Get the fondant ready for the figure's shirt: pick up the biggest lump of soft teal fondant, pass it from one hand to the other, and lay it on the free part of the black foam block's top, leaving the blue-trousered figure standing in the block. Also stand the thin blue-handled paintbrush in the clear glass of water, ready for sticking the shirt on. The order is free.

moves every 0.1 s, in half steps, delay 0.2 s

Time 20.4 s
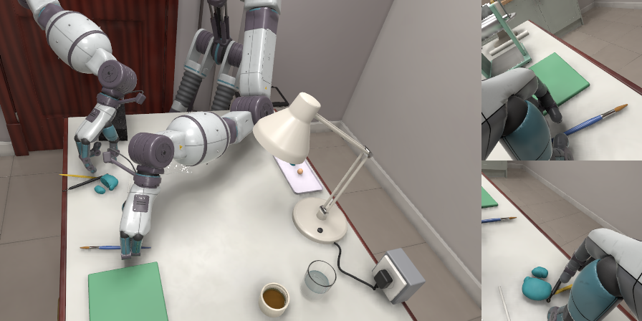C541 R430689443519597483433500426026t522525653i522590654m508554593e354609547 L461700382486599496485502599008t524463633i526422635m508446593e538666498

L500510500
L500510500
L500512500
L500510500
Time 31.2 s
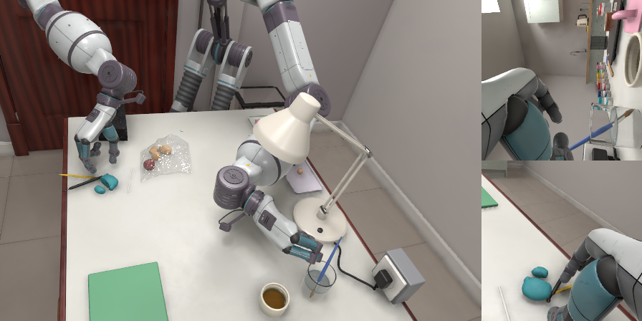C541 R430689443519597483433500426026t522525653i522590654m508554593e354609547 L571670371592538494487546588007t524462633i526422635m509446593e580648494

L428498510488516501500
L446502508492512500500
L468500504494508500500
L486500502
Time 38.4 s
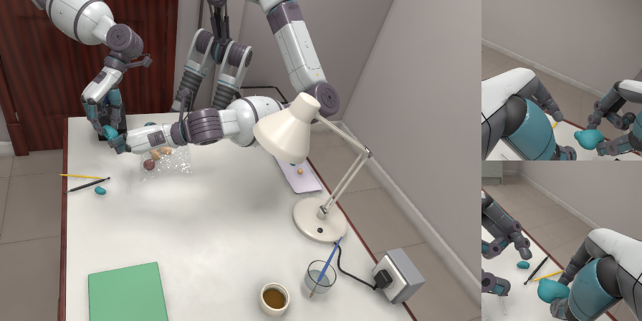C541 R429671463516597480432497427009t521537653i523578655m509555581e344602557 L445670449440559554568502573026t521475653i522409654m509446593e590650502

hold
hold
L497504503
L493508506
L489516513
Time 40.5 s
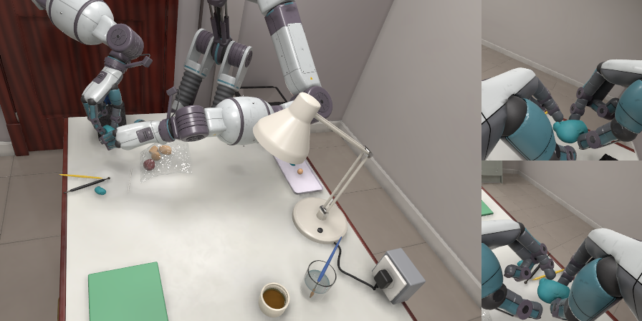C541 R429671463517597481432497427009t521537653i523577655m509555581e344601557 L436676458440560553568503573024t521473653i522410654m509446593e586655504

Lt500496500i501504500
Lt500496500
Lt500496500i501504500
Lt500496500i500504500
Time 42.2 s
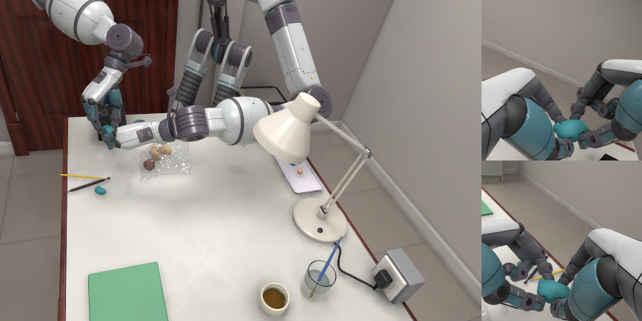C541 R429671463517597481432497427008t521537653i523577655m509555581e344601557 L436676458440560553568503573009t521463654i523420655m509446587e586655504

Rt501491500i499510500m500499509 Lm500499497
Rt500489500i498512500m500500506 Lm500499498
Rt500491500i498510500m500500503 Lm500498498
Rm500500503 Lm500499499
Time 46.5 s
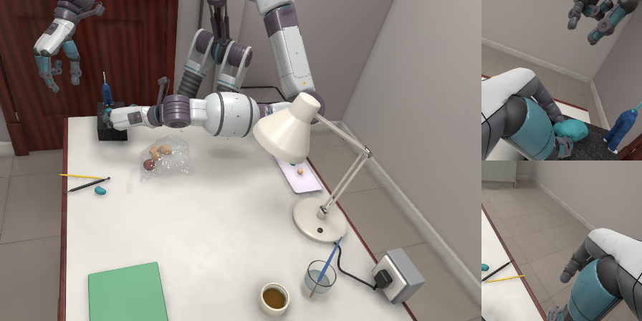C541 R396649480519597483442497418026t521526653i522590655m509555592e323584595 L426686494452560564580500560007t522461653i523421655m509445581e583662509

Lm500501502
Lm500501503
Li500503499m500500503
Lm500500502
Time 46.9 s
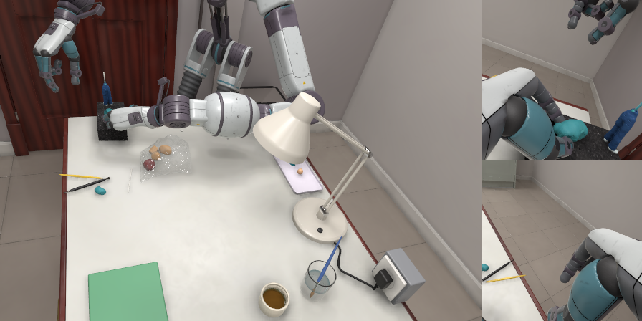C541 R396649480519597483442497418026t521526653i522590655m509555592e323584595 L426686494452560564580500560007t522461653i524421655m509446583e583662509

hold
Lm500500501
Lt500498499i500502500m500500502
Lt500504500i500497500m500500503
Lt499510500i499492500
Lt500512500i499491500m500500503
Lt499511500m500500503
Lt500507500
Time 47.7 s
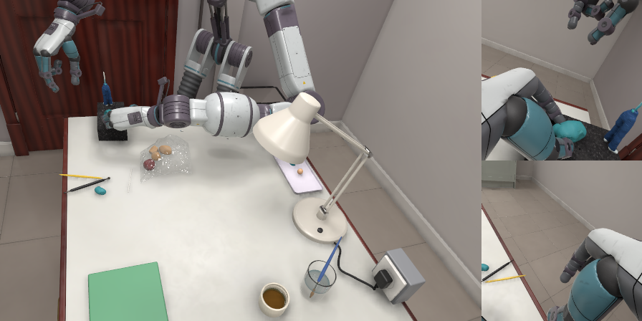C541 R396649480519597483442497418026t521526653i522590655m509555592e323584595 L426686494452560564580500560012t522465653i523417655m509446587e583662509

Lm500500503
hold
Lt499500500m500500502
hold
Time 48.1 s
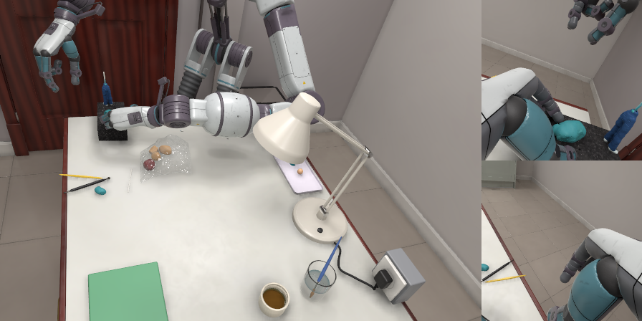C541 R396649480519597483442497418026t521526653i522590655m509555592e323584595 L426686494452560564580500560026t522475653i522410655m509446591e583662509

Lt500499500
hold
Lt500498500
hold
L500498500
L502494499
L503484495
L506474492
L509460487
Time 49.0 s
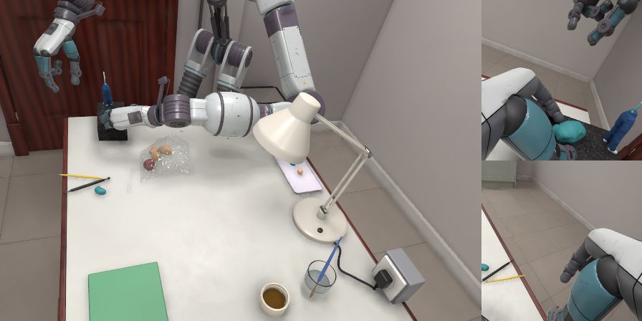C541 R396649480519597483442497418026t521526653i522590655m509555592e323584595 L427685494452560564580500560024t522473653i522410655m509446592e583662509

L513446480
L520432472
L525422469
L526422466
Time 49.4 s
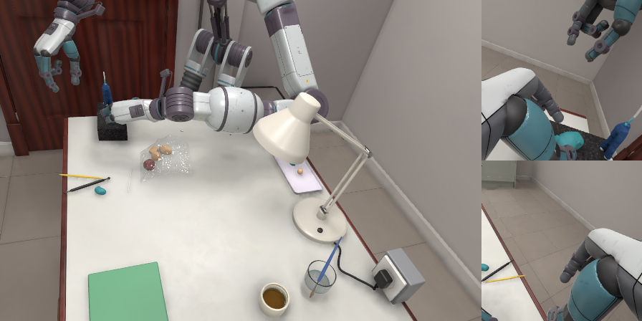C541 R396649480519597483442497418026t521526653i522590655m509555592e323584595 L429676491452560564580500560024t522473653i522410655m509446592e584659507

L523430469
L517446477
L512464484
L506482492
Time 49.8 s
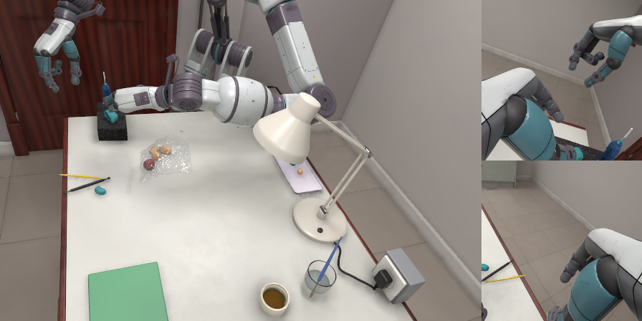C541 R396649480519597483442497418026t521526653i522590655m509555592e323584595 L434661484452560564580500560024t522473653i522410655m509446592e588652502

L501494498
hold
hold
L500500500
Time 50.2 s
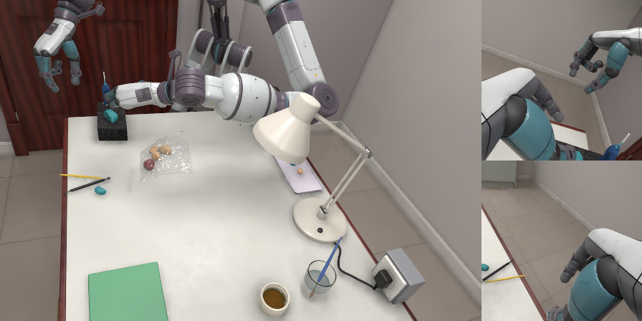C541 R396649480519597483442497418026t521526653i522590655m509555592e323584595 L435658483452560564580500560024t522473653i522410655m509446592e588649500

hold
hold
hold
hold
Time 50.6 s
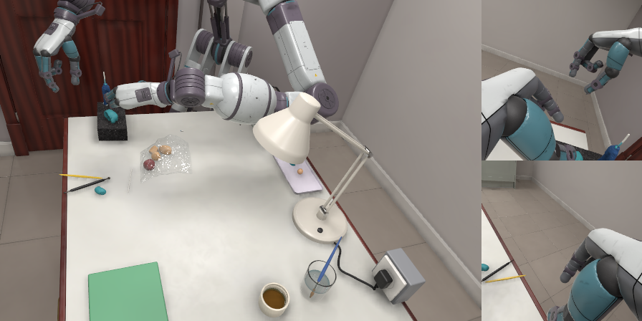C541 R396649480519597483442497418026t521526653i522590655m509555592e323584595 L435657483452560564580500560024t522473653i522410655m509446592e588649500

hold
hold
hold
hold
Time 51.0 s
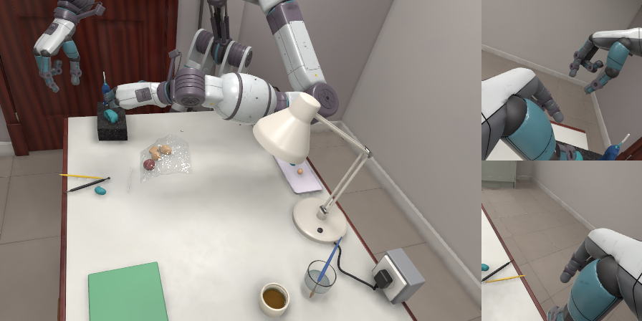C541 R396649480519597483442497418026t521526653i522590655m509555592e323584595 L435657483452560564580500560024t522473653i522410655m509446592e588649500

done
